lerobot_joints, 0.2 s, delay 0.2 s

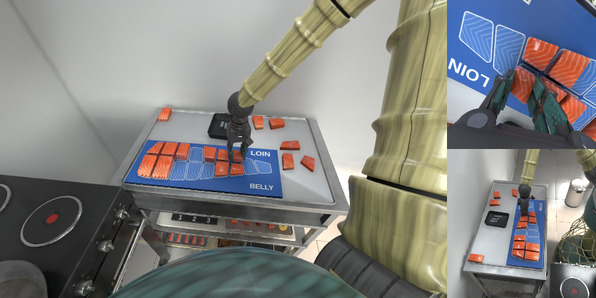R joints 145 28 9 126 -59 -33 -120, 583 -285 50, 0 0 -100, 25 97 0, 36. Torso joints 628. Base. Head -23 46. Camera 125 -32 618, 64 -27 -72, -39 -92 0
{"j1.pos": 144.9, "j2.pos": 28.0, "j3.pos": 9.0, "j4.pos": 126.4, "j5.pos": -59.2, "j6.pos": -33.2, "j7.pos": -119.9, "grip.pos": 32, "t1.pos": 628.4, "forward.pos": 0.0, "left.pos": 0.0, "turn_left.pos": 0.0, "pan.pos": -22.8, "tilt.pos": 46.2}

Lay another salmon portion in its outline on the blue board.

{"j1.pos": 144.0, "j2.pos": 27.5, "j3.pos": 8.6, "j4.pos": 126.4, "j5.pos": -60.1, "j6.pos": -31.9, "j7.pos": -119.3, "grip.pos": 41, "t1.pos": 628.5, "forward.pos": 0.1, "left.pos": 0.0, "turn_left.pos": 0.0, "pan.pos": -22.9, "tilt.pos": 46.2}
